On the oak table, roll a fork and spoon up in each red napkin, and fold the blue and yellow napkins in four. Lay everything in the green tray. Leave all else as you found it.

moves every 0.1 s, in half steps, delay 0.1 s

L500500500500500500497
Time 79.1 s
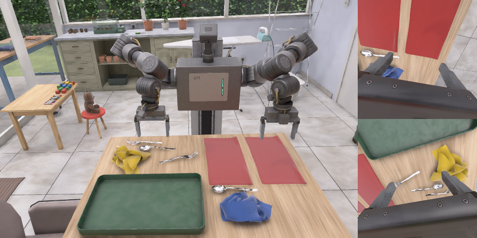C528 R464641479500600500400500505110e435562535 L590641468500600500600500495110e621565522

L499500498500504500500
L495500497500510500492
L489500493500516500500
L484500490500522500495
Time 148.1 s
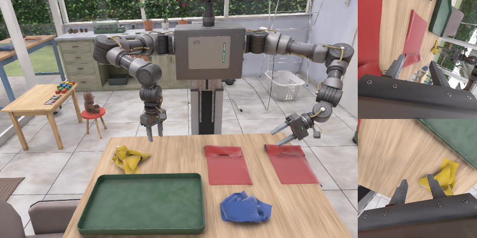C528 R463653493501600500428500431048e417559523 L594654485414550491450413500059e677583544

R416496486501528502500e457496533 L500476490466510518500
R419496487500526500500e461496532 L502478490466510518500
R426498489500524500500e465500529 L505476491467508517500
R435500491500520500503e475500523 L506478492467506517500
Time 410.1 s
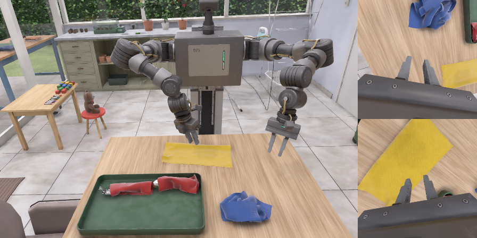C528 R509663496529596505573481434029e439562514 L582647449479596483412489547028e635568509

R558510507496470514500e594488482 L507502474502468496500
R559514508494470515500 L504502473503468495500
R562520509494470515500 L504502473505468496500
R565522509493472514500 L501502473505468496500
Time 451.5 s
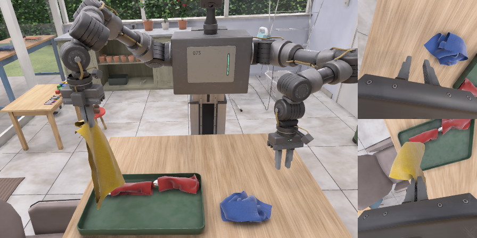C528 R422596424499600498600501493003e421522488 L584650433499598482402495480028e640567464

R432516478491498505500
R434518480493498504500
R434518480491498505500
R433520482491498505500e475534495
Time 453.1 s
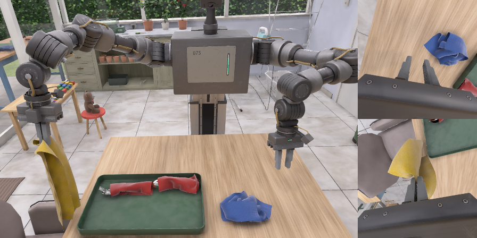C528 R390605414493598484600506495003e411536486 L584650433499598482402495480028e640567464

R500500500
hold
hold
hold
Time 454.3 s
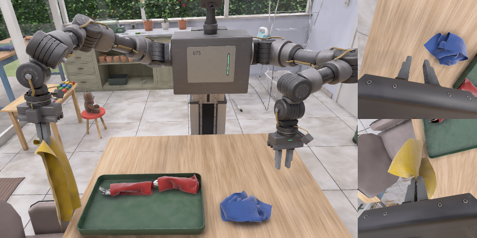C528 R390605415493599484600506495003e411536486 L584650433499598482402495480028e640567464

hold
hold
hold
hold
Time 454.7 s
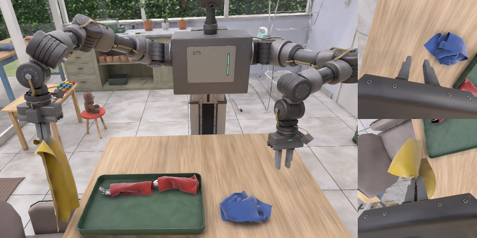C528 R390605415493599484600506495003e411536486 L584650433499598482402495480028e640567464

hold
hold
hold
hold
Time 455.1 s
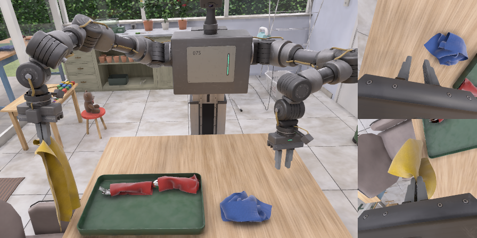C528 R390605415493599484600506495003e411536486 L584650433499598482402495480028e640567464

R500510500503498500500
R503522500504498499500
R504536499509500498500
R506540498510502497500
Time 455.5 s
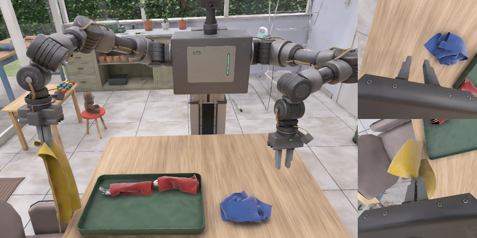C528 R391608415494599486600506496003e412537485 L584650433499598482402495480028e640567464

R512538498512500498500
R514530499512500498500
R520520499509500498500
R521514501506500498500
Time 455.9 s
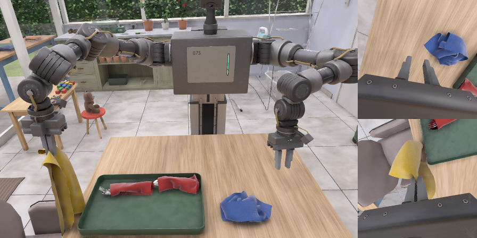C528 R393615414495600494600505496003e417542479 L584650433499598482402495480028e640567464

R527510498503500497500
R531508500502500496500
R538508499503500497500
R544506497503500497500
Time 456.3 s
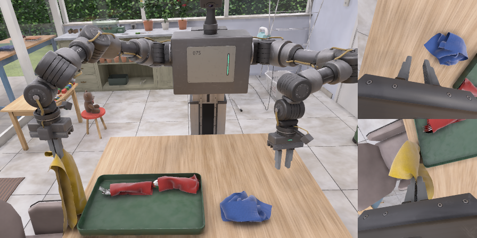C528 R398617414497600496600503496003e419543477 L584650433499598482402495480028e640567464

R551504496505500496500
R553504498
R550502498503500497500
R543502498
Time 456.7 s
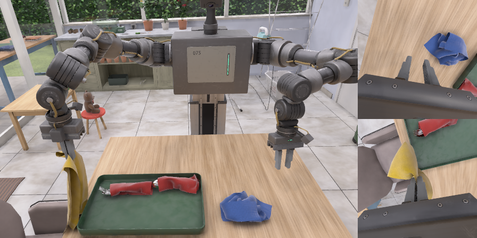C528 R408618414499600499600501496003e421543476 L584650433499598482402495480028e640567464

R536500499503500497500
R528500500
hold
R506500501
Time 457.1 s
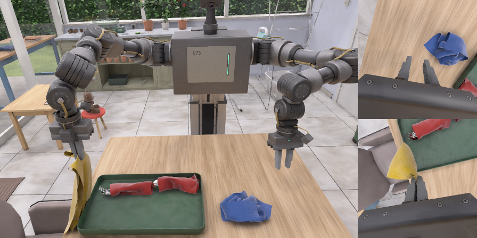C528 R415618413500600500600500496003e423542475 L584650433499598482402495480028e640567464

R500500500
hold
hold
hold
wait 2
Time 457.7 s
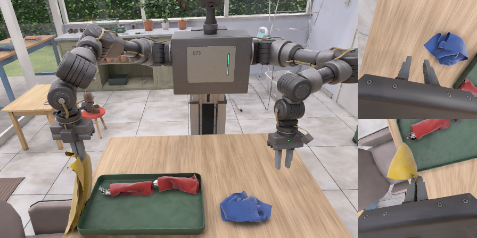C528 R415618413500600500600500496003e423542475 L584650433499598482402495480028e640567464

R507500502
R515500506
R525498508
R532498510
R536498509
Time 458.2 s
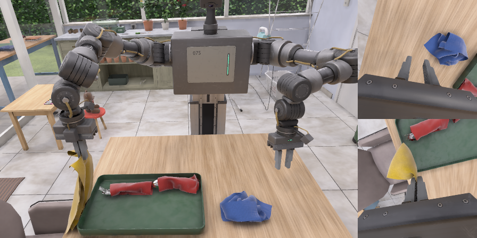C528 R418619414500600500600500496003e422541476 L584650433499598482402495480028e640567464

R538500508
R541500505
R539502504
R541502502
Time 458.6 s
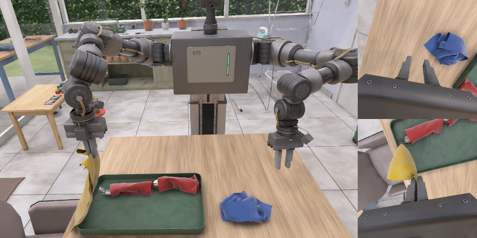C528 R425619416500600500600500496003e421540477 L584650433499598482402495480028e640567464

R540504501
R537504501
R531506500
R523504499
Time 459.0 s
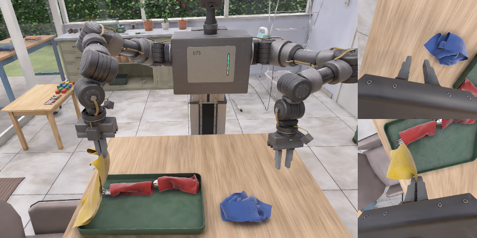C528 R433619416500600500600500496003e423540476 L584650433499598482402495480028e640567464

R516504500
R508502501
hold
hold
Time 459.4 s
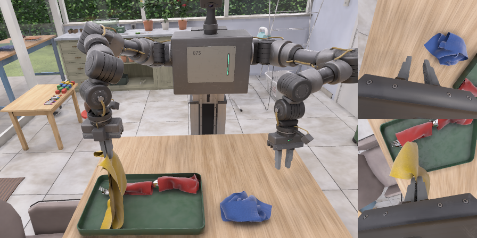C528 R437620416500600500600500496003e424540476 L584650433499598482402495480028e640567464

hold
hold
hold
hold
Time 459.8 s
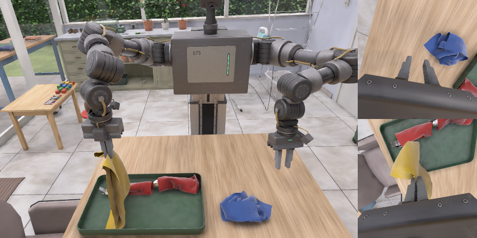C528 R437620416500600500600500496003e424540476 L584650433499598482402495480028e640567464

hold
hold
hold
hold
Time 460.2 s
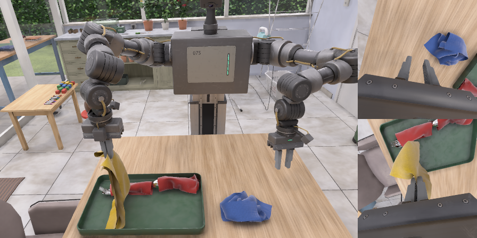C528 R437620416500600500600500496003e424540476 L584650433499598482402495480028e640567464

hold
hold
hold
hold
